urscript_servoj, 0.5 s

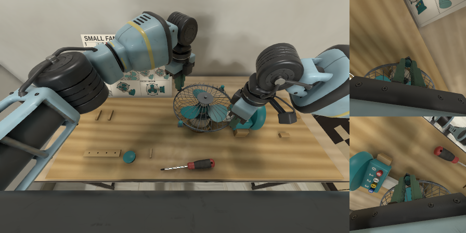R joints 111 50 -77 123 -93 97 28, 429 -204 160, 2 1 -100, -70 71 -1, 14. L joints 118 -3 -82 49 83 -94 -83, 615 -20 161, 1 -1 -100, 71 -70 1, 14. Torso joints 365. Base. Head 0 55. Camera 198 1 516, 58 0 -81, 0 -100 0
servoj([1.9374, 0.8660, -1.3500, 2.1435, -1.6180, 1.6994, 0.4815]) # right
rq_move(223) # right
servoj([2.0557, -0.0597, -1.4337, 0.8478, 1.4460, -1.6378, -1.4495]) # left
rq_move(223) # left
set_torso([0.365])
set_base([0.000, 0.000, 0.0000])
set_head([0.0012, 0.9543])

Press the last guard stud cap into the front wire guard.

servoj([1.9324, 0.8640, -1.3535, 2.1392, -1.6146, 1.6988, 0.4789]) # right
rq_move(254) # right
servoj([2.0513, -0.0643, -1.4334, 0.8379, 1.4480, -1.6430, -1.4546]) # left
rq_move(254) # left
set_torso([0.364])
set_base([0.000, 0.000, -0.0001])
